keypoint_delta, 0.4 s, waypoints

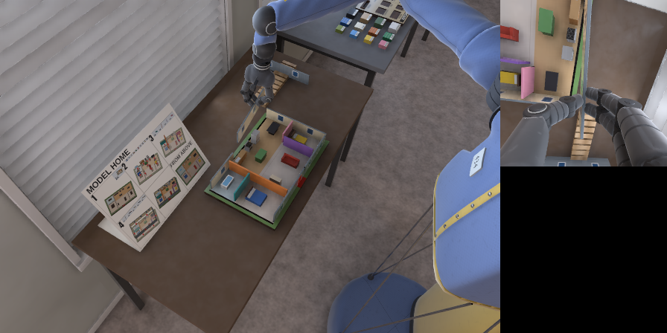R 30 1133 1091, -9 100 3, -91 -9 41, 0, tips 0 -11 176, 15 10 178, -15 11 177. Base. Camera 1285, 1 82 57, 100 -1 0

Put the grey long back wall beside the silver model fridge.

R492553472501501498503501502t500525486i500480490m500481491 B500500500
